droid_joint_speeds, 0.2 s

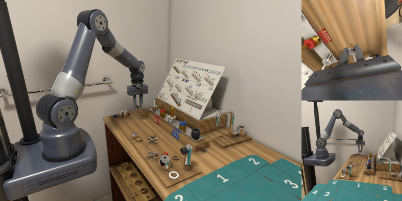R joints -25 38 86 0 57 -60, 480 196 116, 0 0 -100, -100 9 0, 23. Torso joints 550. Base. Camera 51 -730 510, 46 82 -34, 87 -49 -1

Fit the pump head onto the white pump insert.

[0.02, 0.13, -0.36, -0.01, 0.24, -1.41, 1.00, 0.000, 0.000, 0.000, 0.00]
